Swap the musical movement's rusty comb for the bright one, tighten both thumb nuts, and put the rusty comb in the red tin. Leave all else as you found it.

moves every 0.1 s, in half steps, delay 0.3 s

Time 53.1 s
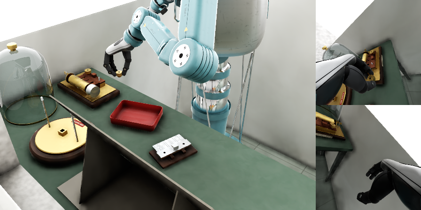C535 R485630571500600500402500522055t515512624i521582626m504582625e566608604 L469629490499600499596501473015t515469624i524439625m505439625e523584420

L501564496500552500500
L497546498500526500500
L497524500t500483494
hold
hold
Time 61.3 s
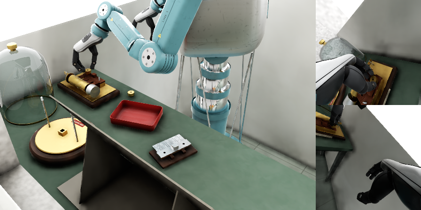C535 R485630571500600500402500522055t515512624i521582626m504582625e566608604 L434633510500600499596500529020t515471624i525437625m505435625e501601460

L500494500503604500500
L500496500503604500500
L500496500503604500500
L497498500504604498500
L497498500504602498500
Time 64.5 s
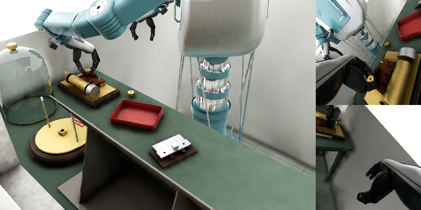C535 R485630571500600500402500522055t515512624i521582626m504582625e566608604 L434636510500600500407500464016t516470624i524440626m506437625e465572467

L499500502500400500500t501486496m500507498e546522409
L499500502500398500500t502484495i498508497m500508497
L497500500502398501500t502482494i498509497m499509496
L498500499502398501500
L498500499502396501500
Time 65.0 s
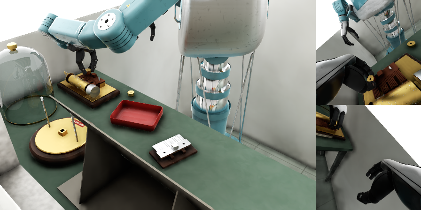C535 R485630571500600500402500522055t515512624i521582626m504582625e566608604 L434636510500600499448499415016t515470624i524440625m507437625e472577452

L498500499500398500500
L498500499501400498500
L498502499503402500500
L498500499502400501500
L498500499499398502500
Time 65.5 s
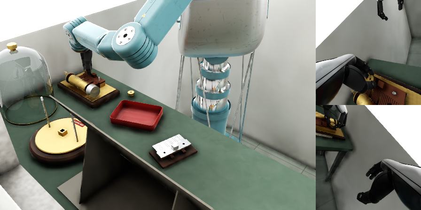C535 R485630571500600500402500522055t515512624i521582626m504582625e566608604 L434636510500600499537499407015t515469624i524440625m506437625e486580435

L497500498500396500500
L497500498500396500500
L498500496497396500500
L500500497497398500500
L500500497497398500500
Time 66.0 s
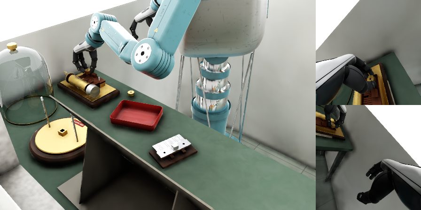C535 R485630571500600500402500522055t515512624i521582626m504582625e565608604 L434636510501600501596500472015t516469624i524440625m506437625e498592440

L500500497497416500500
L501500498497456500500
hold
L502500497500500500500
hold
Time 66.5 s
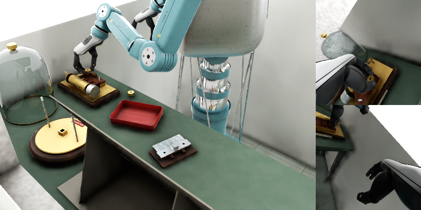C535 R485630571500600500402500522055t515512624i521582626m504582625e565608604 L434636510500600500585500553015t516469624i524440625m506438625e501603466

Lt501486496i498508497m500507497
L500496497t500495499i499503499m500503499
L500492497t500501500i500499500m500499500
L501488498i500499500
L501486498500506500500t499501500i500499500m500498500
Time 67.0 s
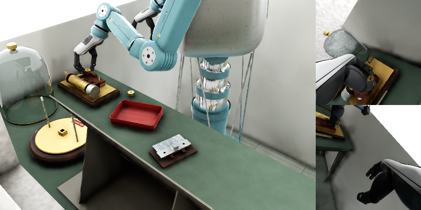C535 R485630571500600500402500522055t515512624i521582626m504582625e565608604 L434636510500600501584500555016t516469624i524439625m506438625e501603468

L500490500500538500500t499501500i500498500m500497500
L499494502500578500500t500505500i500494500m500495500
L500496500500598500500t500505500i500493500e493468392
L500496500500604500500t499503500m500497501
L502498501500604500500
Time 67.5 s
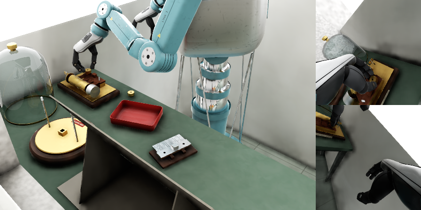C535 R485630571500600500402500522055t515512624i521582626m504582625e566608604 L434634510500600500592500539022t516472624i524437626m506434625e501603465

L502496501503604500500t499501500i499499500m500499500
L502496501503604500500
L500496500503604500500
L498496499501602498500
L498496499501602498500
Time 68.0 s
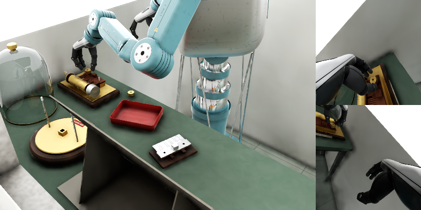C535 R485630571500600500402500522055t515512624i521582626m504582625e566608604 L434633510500600499586499449031t515476624i524430626m506431625e497592440

L498498499504602498500
L497500500504604498500
L499502502503604500500
L500502503501602498500
L500502503500602500500
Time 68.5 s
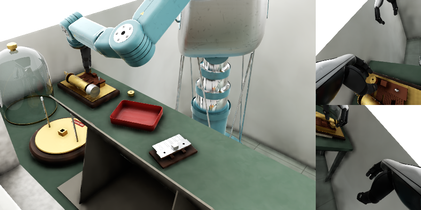C535 R485630571500600500402500522055t515512624i521582626m504582625e566608604 L434633510500600499512499401031t515476624i523430626m506430625e485578435

L499502502500602500500
L500502500500602500500
L500504500498598499500
L500510500497566500500
L500516500
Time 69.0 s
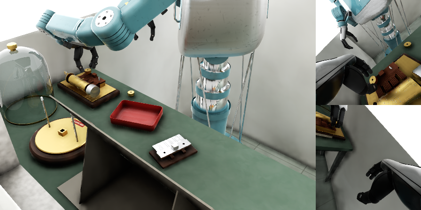C535 R485630571500600500402500522055t515512624i521582626m504582625e566608604 L434633510500600501427500432031t515476624i523430626m506430625e471575453

L501514498
L500508500500500500500
hold
hold
hold
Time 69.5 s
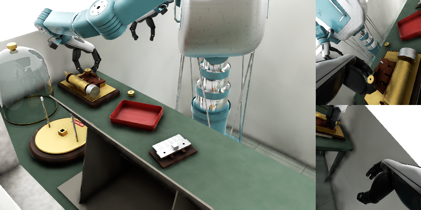C535 R485630571500600500402500522055t515512624i521582626m504582625e566608604 L434636510500600500407500464031t515476624i523430626m506430625e465572466

Lt500495500i500505500m500504500
hold
Lt500495500i500506500m500504500
Lt500496500i500506500m500504500
Lt500501500i500506500m500504500
Li500504500m500504500
Li500501499m500505500
